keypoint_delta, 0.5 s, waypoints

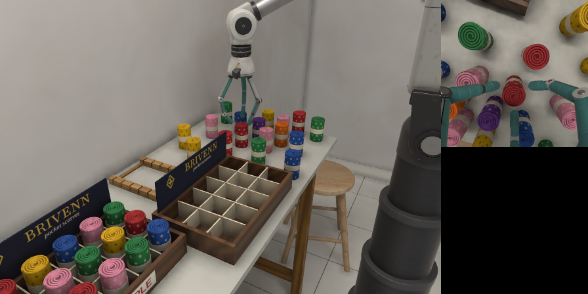R 56 430 1027, 0 100 0, -73 0 68, 54, tips 0 -34 199, 28 16 199, -29 17 200. Base. Camera 531, -1 46 89, 100 2 0

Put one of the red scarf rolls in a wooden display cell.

R506521507501501499494499505t500500500i500500500m500500500 B500500500
